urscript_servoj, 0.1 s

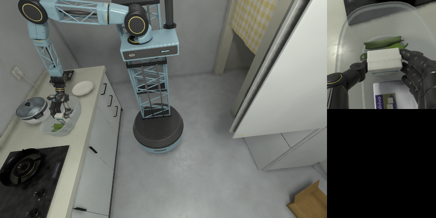R joints 87 71 -2 95 -90 -41 120, 259 -685 91, 64 -16 -75, -34 -94 -9, 58, tips 0 -34 178, 30 42 181, 0 47 181, -30 58 178. Torso joints 774. Camera 1025 102 976, -62 -1 -78, 9 99 -8
servoj([1.5153, 1.2387, -0.0265, 1.6557, -1.5676, -0.7075, 2.0872])
rq_move(158)
set_thumb([0.000, -0.034, 0.178])
set_index([0.030, 0.042, 0.181])
set_middle([0.000, 0.047, 0.181])
set_ring([-0.030, 0.058, 0.178])
set_torso([0.774])

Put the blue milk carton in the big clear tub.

servoj([1.5151, 1.2484, -0.0257, 1.6502, -1.5609, -0.7048, 2.0807])
rq_move(183)
set_thumb([0.000, -0.014, 0.173])
set_index([0.030, 0.026, 0.178])
set_middle([0.000, 0.030, 0.178])
